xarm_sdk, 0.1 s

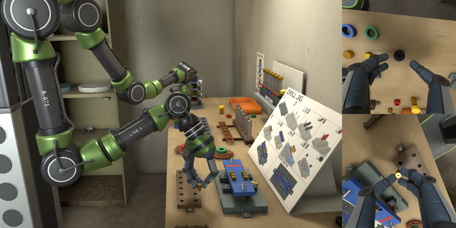R 464 -157 68, -2 1 -100, -87 50 2, 3, tips 0 -13 145, 12 10 147, -12 4 145. L 484 655 58, 1 0 -100, 4 100 0, 45, tips 0 32 145, 12 -31 147, -12 -31 147. Base. Camera 372 -987 531, 2 96 -29, 100 -3 -4
right.set_servo_cartesian([464.2, -156.8, 67.7, 178.8, 0.2, -119.9])
right.set_gripper_position(23)
right.move_thumb(0.0, -13.3, 144.8)
right.move_index(11.5, 10.0, 147.2)
right.move_middle(-11.5, 4.3, 144.9)
left.set_servo_cartesian([484.5, 655.2, 57.9, -179.9, 0.4, 177.9])
left.set_gripper_position(307)
left.move_thumb(0.0, 32.0, 145.3)
left.move_index(11.5, -30.6, 146.6)
left.move_middle(-11.5, -30.5, 146.6)
base.move(0.0, 0.0, 0.0)

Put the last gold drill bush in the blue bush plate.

right.set_servo_cartesian([509.9, -128.3, 104.7, 182.3, 0.3, -119.9])
right.set_gripper_position(0)
right.move_thumb(0.0, -11.8, 144.5)
right.move_index(11.5, 5.0, 145.1)
right.move_middle(-11.5, 5.6, 145.6)
left.set_servo_cartesian([484.9, 655.4, 57.7, -179.9, 0.4, 177.9])
left.set_gripper_position(310)
left.move_thumb(0.0, 32.3, 145.3)
left.move_index(11.5, -30.4, 146.6)
left.move_middle(-11.5, -30.3, 146.3)
base.move(0.1, -0.1, 0.0)
